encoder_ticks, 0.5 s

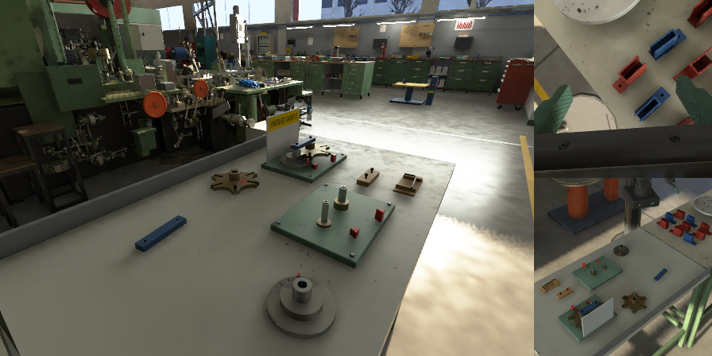R joints -2 18 85 36 78 96, 477 94 273, 1 57 -82, 98 -17 -11, 110. Torso joints 476. Base. Camera 514 -225 376, 81 -40 -43, -44 -90 -1
2021,2249,3015,2456,2936,3146,110,476,0,0,2048

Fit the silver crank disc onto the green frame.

2022,2249,3014,2456,2937,3146,110,476,42,-65,2049
